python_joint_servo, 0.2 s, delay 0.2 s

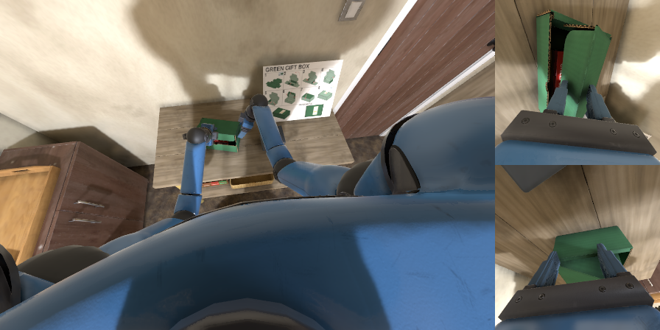R joints -1 22 77 19 -90 -64, 601 -131 883, 15 33 -93, -92 40 0, 72. L joints -20 10 95 3 -68 -94, 594 20 920, 56 -25 -79, 72 -32 62, 37. Torso joints 734. Base. Head -16 67. Camera 82 -15 1635, 38 -11 -92, -28 -96 0
right.servo_j([-0.021, 0.384, 1.347, 0.338, -1.566, -1.110])
right.gripper.move(0.072)
left.servo_j([-0.346, 0.175, 1.664, 0.047, -1.178, -1.648])
left.gripper.move(0.037)
torso.move(0.734)
base.move(0.000, 0.000, 0.000)
head.move(-0.279, 1.170)

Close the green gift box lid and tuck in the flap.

right.servo_j([-0.024, 0.387, 1.324, 0.332, -1.554, -1.111])
left.servo_j([-0.340, 0.136, 1.649, 0.058, -1.102, -1.658])
left.gripper.move(0.042)
